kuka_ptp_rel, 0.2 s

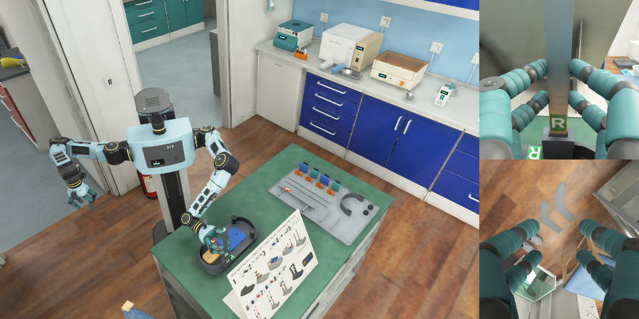R joints 86 117 -65 138 -72 103 128, 250 -403 171, 1 0 -100, 26 97 0, 37, tips 19 -27 132, 19 27 131, -19 27 131, -19 -27 131. L joints 100 12 -131 87 -160 97 37, 651 173 154, 85 53 2, 53 -85 0, 15, tips 19 15 130, 19 -16 131, -19 -16 131, -19 15 131. Torso joints 688. Base. Camera 1374 34 1314, -71 20 -67, 28 96 -1

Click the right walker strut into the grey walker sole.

R: PTP_REL {A1 0.05, A2 0.01, A3 0.06, A4 0.04, A5 0.06, A6 0.06, A7 0.04}
R: GRIP(37.2)
L: PTP_REL {A1 0.50, A2 0.19, A3 0.19, A4 0.48, A5 0.19, A6 0.12, A7 -0.27}
L: GRIP(0.4)
